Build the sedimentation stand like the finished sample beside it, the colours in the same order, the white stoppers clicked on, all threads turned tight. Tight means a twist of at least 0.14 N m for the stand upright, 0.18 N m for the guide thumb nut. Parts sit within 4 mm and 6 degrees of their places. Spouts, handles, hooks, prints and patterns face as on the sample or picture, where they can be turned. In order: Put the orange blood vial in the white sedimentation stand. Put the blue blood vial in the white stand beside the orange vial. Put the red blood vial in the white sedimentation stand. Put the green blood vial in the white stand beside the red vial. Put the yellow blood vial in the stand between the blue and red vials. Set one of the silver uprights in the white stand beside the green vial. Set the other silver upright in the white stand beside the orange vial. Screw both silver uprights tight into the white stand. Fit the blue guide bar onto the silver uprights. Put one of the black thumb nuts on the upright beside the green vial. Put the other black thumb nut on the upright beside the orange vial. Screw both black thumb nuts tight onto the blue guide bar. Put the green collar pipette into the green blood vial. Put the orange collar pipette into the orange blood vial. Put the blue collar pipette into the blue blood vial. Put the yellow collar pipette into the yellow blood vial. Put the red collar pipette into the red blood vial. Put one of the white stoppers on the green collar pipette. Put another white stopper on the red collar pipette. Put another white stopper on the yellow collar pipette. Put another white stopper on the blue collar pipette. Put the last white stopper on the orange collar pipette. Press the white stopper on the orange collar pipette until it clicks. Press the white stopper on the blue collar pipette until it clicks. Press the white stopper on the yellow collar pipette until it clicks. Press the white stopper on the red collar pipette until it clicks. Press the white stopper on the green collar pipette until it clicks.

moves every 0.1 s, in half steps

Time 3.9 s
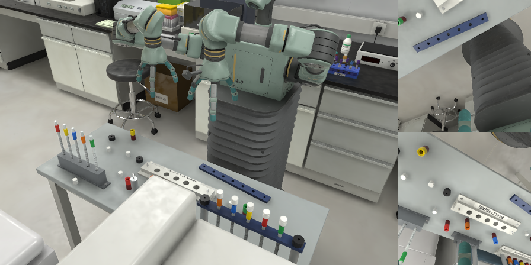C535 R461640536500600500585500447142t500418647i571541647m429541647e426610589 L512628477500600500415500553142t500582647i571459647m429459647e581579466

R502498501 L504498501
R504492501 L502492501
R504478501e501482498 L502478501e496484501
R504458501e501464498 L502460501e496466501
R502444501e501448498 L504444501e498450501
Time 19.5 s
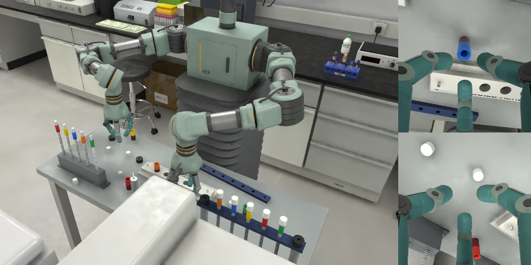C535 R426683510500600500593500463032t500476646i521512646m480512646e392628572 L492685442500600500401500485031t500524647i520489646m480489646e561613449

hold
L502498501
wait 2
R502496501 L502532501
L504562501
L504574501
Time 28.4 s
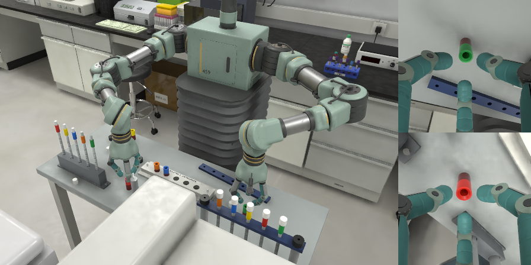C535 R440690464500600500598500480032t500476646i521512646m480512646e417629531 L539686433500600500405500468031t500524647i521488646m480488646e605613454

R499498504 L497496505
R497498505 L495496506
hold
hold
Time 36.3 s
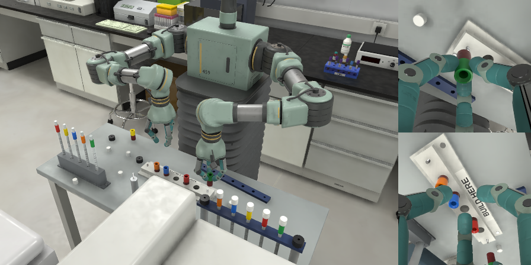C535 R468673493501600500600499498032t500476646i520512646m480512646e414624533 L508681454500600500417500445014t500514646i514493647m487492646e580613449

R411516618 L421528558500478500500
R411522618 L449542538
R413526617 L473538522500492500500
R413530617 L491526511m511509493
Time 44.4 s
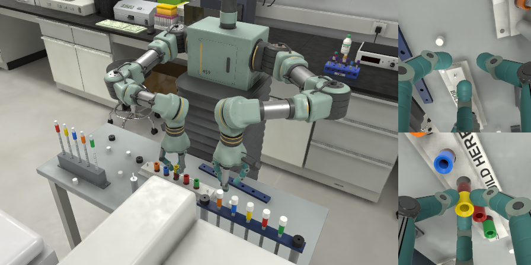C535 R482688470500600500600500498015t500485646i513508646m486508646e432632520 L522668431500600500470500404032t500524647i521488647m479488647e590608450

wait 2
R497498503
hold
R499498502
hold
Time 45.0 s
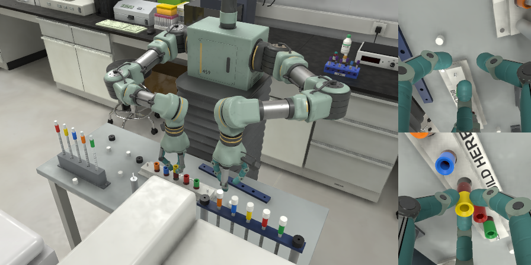C535 R481688471500600500600500498015t500485646i513508646m486508646e431632520 L522668431500600500470500404032t500524647i521488647m479488647e590608450

R499498504
R499504504
R497510505499500498500
R497516503
R497520503
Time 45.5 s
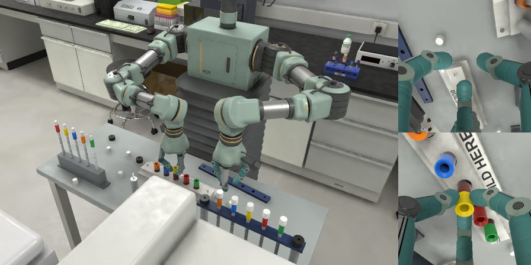C535 R481690471500600500600500498015t500485646i513508646m486508646e431633520 L522668431500600500470500404032t500524647i521488647m479488647e590608450

R499522502
R499524504
R501520502
R501516502
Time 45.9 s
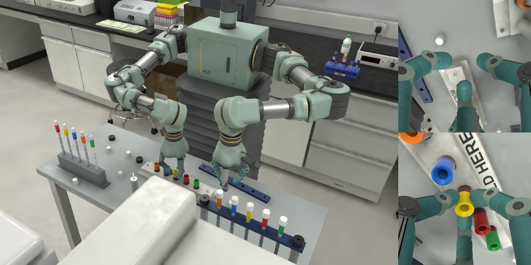C535 R481693471501600500600499498015t500485646i513508646m486508646e431636521 L522668431500600500470500404032t500524647i521488647m479488647e590608450

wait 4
Rt500503499i496497498m504498498
Rt500501500i499500500m501500500
Rt500498500i501501500m499501500
Rt500497500i502502500m498501500
Rt500496500i503502500m497502500
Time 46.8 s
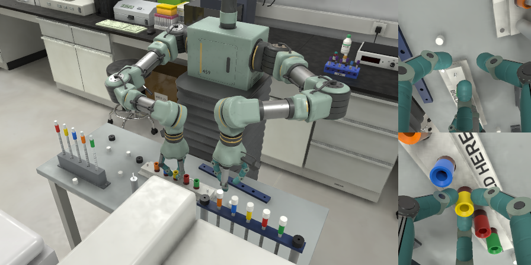C535 R481694471501600500600499498019t500483646i514509647m484509646e431636521 L522668431500600500470500404032t500524647i521488647m479488647e590608450

Rt500494500i507504500m494503500
Ri506503500m496502500
Rt500496500
hold
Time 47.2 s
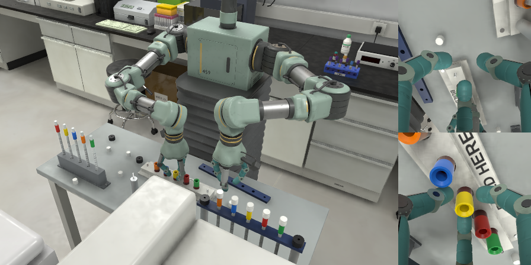C535 R481695471501600500600499498030t500477646i520512646m480511646e431637521 L522668431500600500470500404032t500524647i521488647m479488647e590608450

hold
R499486504m499501501 L488488503498496501500
R499468504 L470472503500490500500
R490442509500492500500 L442450502500482500500
R477418521500480500500 L415432502500470500500
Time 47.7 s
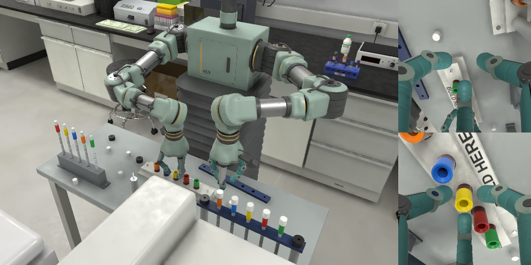C535 R481691471501600500600499498032t500476646i520512647m479512647e431634521 L518665431500600500474500403032t500524647i521488647m479488647e586607450

R461406537500466500500 L397420503500462500500
R446408551500456500500 L385418505500454500500
R434416561500452500500 L378422504498452501500
R428424567500450500500 L372430504498452501500
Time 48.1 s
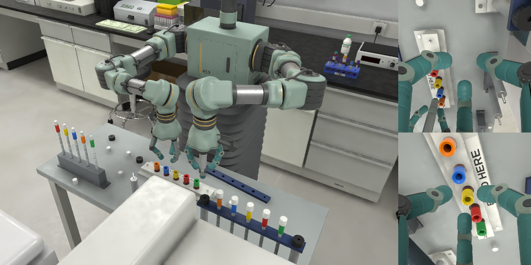C535 R474677477500600500598500518032t500476646i520512647m479512647e422623525 L501653431500600500496500400032t500524647i521488647m479488647e569600450

R428434569500452500500 L367446501498452501500
R432444566501456502500 L363470503500452500500
R440460557501464502500 L370506503500452500500
R451478548501474502500 L386548502500454500500
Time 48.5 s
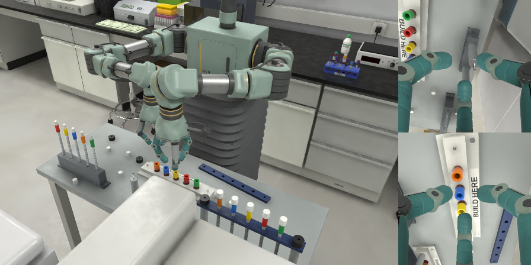C535 R463668487500600499591500542032t500476646i520512647m479512647e412615535 L480647430500600500522500403032t500524647i521488647m479488647e546597455

R466492533 L415582502498456501500
R483498520502492499500 L444600502498458501500
L470594503498468501500
R501498504 L488578501499478502500
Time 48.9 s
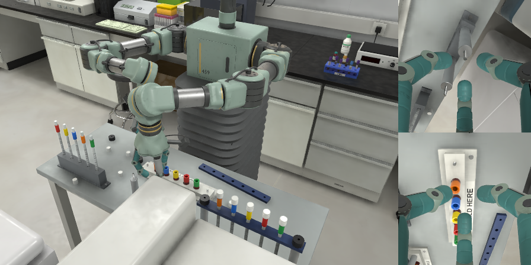C535 R458668491500600500588500548032t500476646i520512647m479512647e408614539 L469661430501600500544500410032t500524647i521488647m479488647e534606458

L497554503
L501530502
L502512501
L502502501500500500500
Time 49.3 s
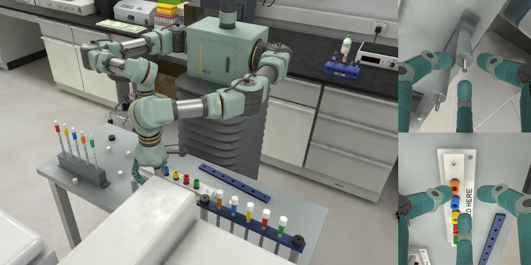C535 R458668491500600500588500548032t500476646i520512647m479512647e408614540 L468668430500600500548500412032t500524647i521488647m479488647e534611457

hold
L503498503
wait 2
R502498501
R504498501 L507498502
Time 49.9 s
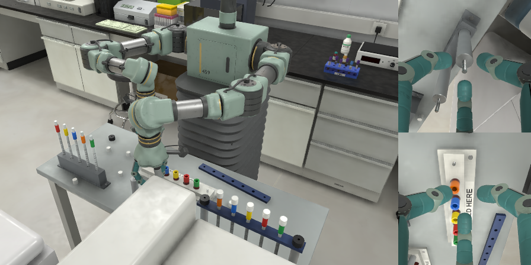C535 R458668491500600500588500548032t500476646i520512647m479512647e408614540 L468668430500600500548500412032t500524647i521488647m479488647e534611457

hold
hold
hold
hold
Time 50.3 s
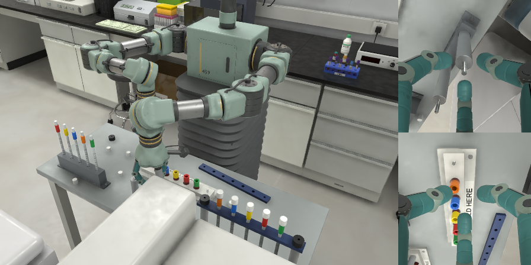C535 R458668491500600500588500548032t500476646i520512647m479512647e408614539 L468668430500600500548500412032t500524647i521488647m479488647e534611457

R502498501 L501518504
L501536504
L503542503
L502534501
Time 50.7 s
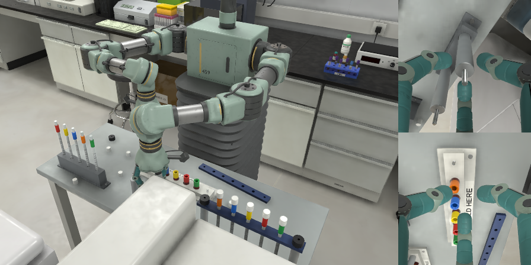C535 R458668491500600500588500548032t500476646i520512647m479512647e408614539 L468673430500600500548500412032t500524647i521488647m479488647e534613457

hold
L503508503
hold
hold
